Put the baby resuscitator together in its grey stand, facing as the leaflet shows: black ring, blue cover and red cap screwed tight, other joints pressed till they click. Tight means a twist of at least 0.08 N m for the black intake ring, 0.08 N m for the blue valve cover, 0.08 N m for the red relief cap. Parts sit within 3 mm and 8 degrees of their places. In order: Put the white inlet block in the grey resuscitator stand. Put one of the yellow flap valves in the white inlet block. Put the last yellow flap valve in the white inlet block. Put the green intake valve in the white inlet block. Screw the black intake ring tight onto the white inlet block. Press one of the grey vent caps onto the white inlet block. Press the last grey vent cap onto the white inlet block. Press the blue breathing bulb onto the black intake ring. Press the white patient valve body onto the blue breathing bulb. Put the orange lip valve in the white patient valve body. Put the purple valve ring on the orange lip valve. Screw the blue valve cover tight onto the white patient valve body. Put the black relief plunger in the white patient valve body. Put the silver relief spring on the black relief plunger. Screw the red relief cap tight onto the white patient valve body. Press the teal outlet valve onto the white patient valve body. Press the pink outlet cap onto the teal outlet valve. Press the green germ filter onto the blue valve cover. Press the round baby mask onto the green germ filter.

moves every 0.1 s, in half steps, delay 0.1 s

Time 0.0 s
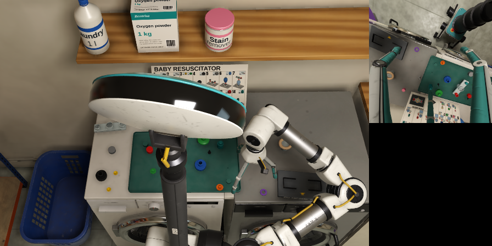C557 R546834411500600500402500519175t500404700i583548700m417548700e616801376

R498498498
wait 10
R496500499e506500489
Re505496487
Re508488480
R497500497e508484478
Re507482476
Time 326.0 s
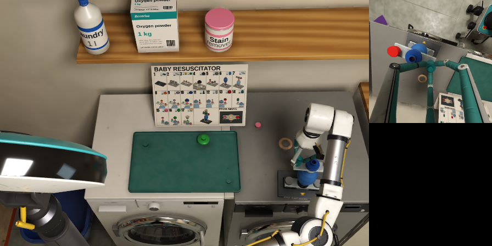C557 R594832422500600500404500527022t500483698i515509699m484509700e578788339

R498500498500438500500
R498498500500434500500
R496498498500434500500
R494498496500434500500
R496498494500432500500
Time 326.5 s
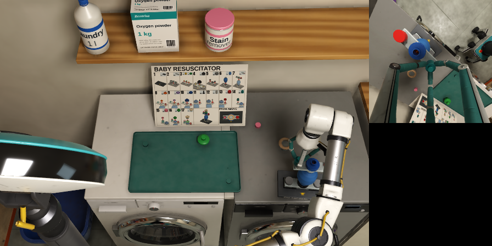C557 R594833422500600500402500480022t500483698i515509699m484509700e578789338

R498498494500432500500
R500498496502432500500
R500498498502434500500
R500498500500434500500
R498498500500436500500
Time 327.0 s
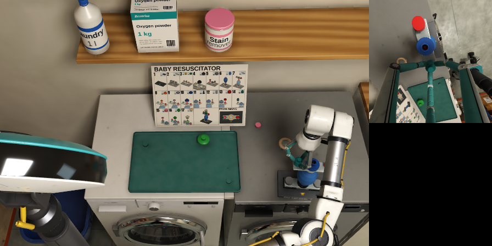C557 R594833421500600500425500434022t500483698i515509699m484509700e578789337

R496498500500456500500
R496498498i474485489m528484488
hold
hold
hold
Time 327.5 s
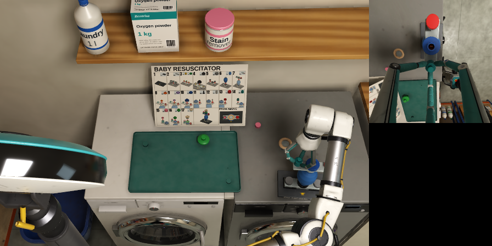C557 R594833421500600500443500418022t500483698i515509699m484509700e578789338

hold
R498502498
R498508498
R498512496
R498516496
R498518498
R498520498
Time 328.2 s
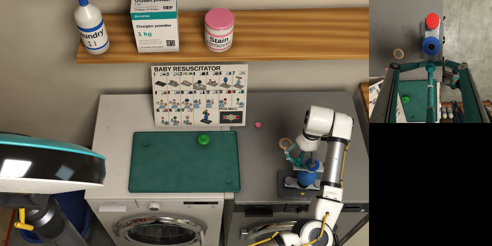C557 R594834421500600500443500418022t500483698i515509699m484509699e578789337

R498524498
R498524498
hold
R500518498
hold
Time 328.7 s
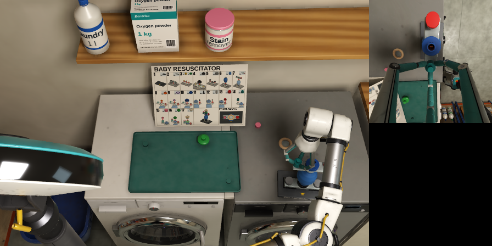C557 R594836421500600501443501418022t500482698i515508699m484508699e578790337

R500518498498498500500
hold
hold
R500510498
R500504498
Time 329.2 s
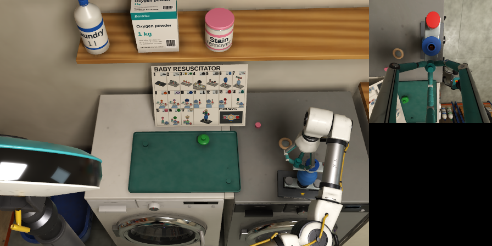C557 R594836421500600501444501417022t500482698i515508699m484508699e578790337

R500496498
R498490498
hold
hold
R496492496
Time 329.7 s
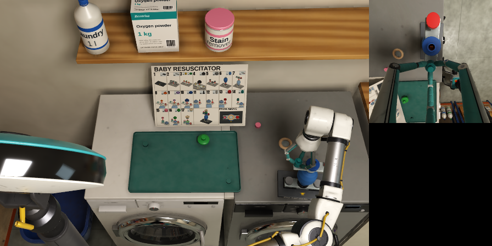C557 R594835421500600500444500417022t500482698i515509699m484509699e578789338

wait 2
R496496498
R496498498t500514495i480488492m521488492
Rt500505499i493496498m507496498
Rt500499500i501500500m499500500
Rt500499500i501501500m499501500
Rt500498500i501501500m499501500
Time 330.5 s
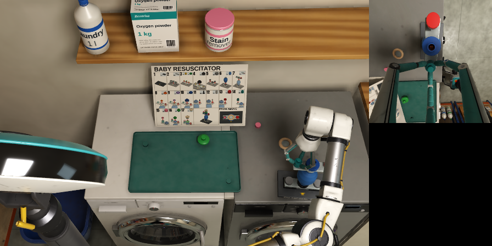C557 R594835421500600500444500417026t500481699i517509700m482510700e578789337

Rt500498500i501501500m499501500
Rt500494500i506503500m495503500
Ri506503500m495503500
Rt500496501
Ri502501500
hold
Rt500499500
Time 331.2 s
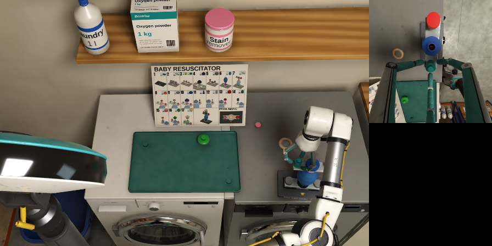C557 R594835422500600500444500417041t500473700i524513700m477513700e578789337

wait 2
R498482496
R498464496
R496446498
R496438498
R496446498
R498458496
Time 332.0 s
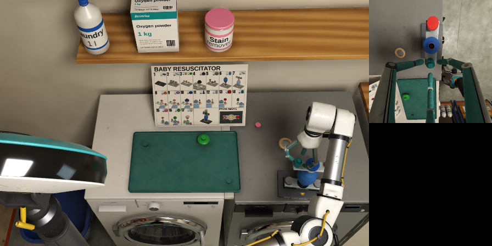C557 R594828422500600500444500417041t500472700i524513700m477513700e577787339

hold
R496488498
hold
hold
hold
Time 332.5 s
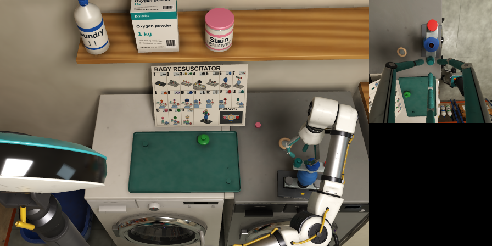C557 R594823421500600500444500417041t500472700i524513700m477513700e577786341

B500499500
B503493500
B509481500
B515468499
B519457499
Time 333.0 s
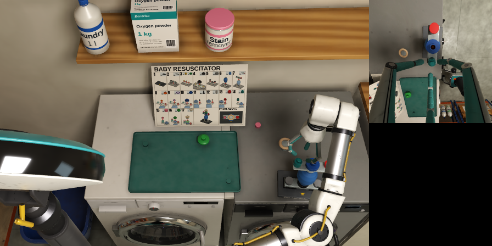C557 R597822423501600500444501417041t500472700i524513700m477513700e580786343

B522451499
B523449499
B522453499
B519459499
B515469500
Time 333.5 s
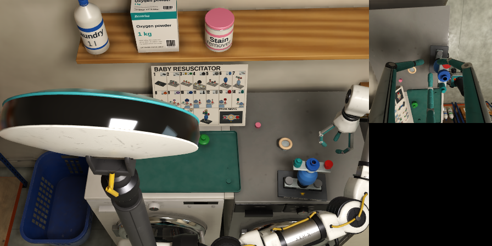C557 R628824433499600500443499418041t500472700i524513700m477513700e606786352

B509481500
hold
hold
hold
hold
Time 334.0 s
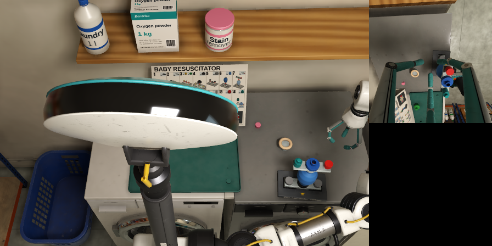C557 R632823436500600500444500417041t500472700i524513700m477513700e615786355

hold
hold
hold
hold
hold
